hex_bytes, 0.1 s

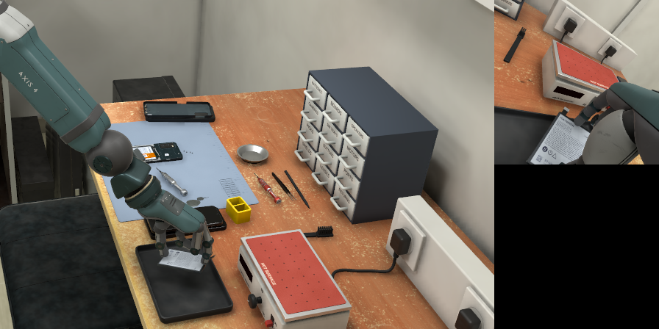R -27 847 1040, 9 99 6, 97 -8 -25, 40, tips 15 9 125, 15 84 126, 6 45 64. Camera 910, 5 53 85, 100 -10 0

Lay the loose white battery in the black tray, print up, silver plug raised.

8078068007B38017EFBDD800800800800800800800800800
